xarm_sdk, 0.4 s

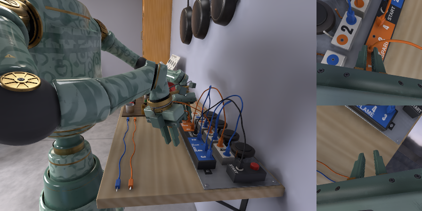R 460 -158 928, 28 12 -95, 83 -53 17, 21. L 528 149 875, 24 -57 -78, -92 -39 0, 12. Base. Camera 463 -629 1214, -10 93 -34, 99 11 3
right.set_servo_cartesian([460.4, -158.0, 928.2, 169.7, -14.4, 59.8])
right.set_gripper_position(160)
left.set_servo_cartesian([528.2, 148.8, 875.3, -179.8, -38.5, -67.5])
left.set_gripper_position(91)
base.move(0.0, 0.0, 0.0)

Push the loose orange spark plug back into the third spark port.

right.set_servo_cartesian([460.2, -157.9, 928.3, 169.7, -14.3, 59.6])
left.set_servo_cartesian([527.7, 149.3, 876.8, -179.8, -38.4, -67.5])
left.set_gripper_position(207)
base.move(-0.2, 0.1, 0.0)
